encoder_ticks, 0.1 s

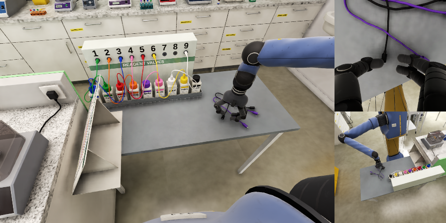R joints 102 71 -120 121 -72 -6 -91, 564 -473 833, 0 0 -100, -67 -75 0, 30, tips 0 -27 158, 15 25 160, -15 25 160. Torso joints 698. Base. Camera 129 -28 1509, 62 -16 -77, -25 -97 0
3208,2859,683,3424,1224,1975,1018,30,0,-27,158,15,25,160,-15,25,160,698,0,0,2048

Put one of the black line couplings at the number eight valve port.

3225,2842,669,3411,1230,1987,1036,29,0,-27,159,15,25,160,-15,25,160,696,0,0,2048
